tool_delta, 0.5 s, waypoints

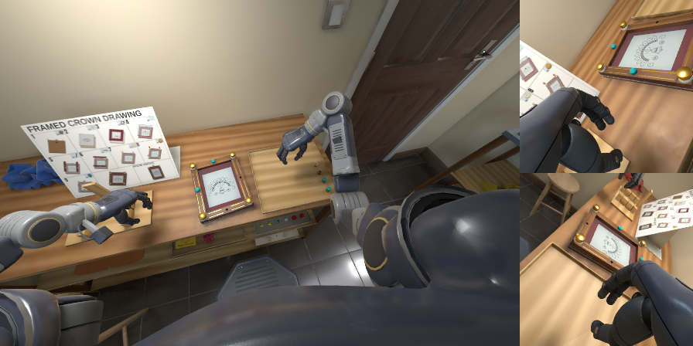R 118 528 401, 0 100 0, -98 0 -22, 30, tips 15 24 124, 24 69 126, 6 69 126, -10 40 66, -21 39 59. L -380 538 192, 0 100 0, -30 0 -96, 34, tips 15 -22 124, 24 -71 126, 6 -71 125, -10 -40 66, -21 -39 60. Base. Head -13 57. Camera 1469, 0 84 54, 100 0 0

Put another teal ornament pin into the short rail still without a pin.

R557345562501500487500t500501500i500500500m500500500l500500500 L500500499500500500499t500500500i500500500m500501500r500500500l500500500 E500500
